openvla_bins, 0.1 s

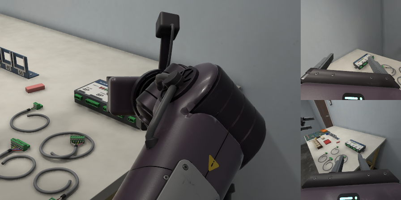R -22 -17 597, -24 -10 97, 97 -2 24, 44. L -405 -225 826, 92 -7 38, 31 73 -61, 110. Camera 480, 4 -89 -45

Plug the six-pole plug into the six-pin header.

119 133 143 118 129 127 103 128 128 128 128 128 128 255
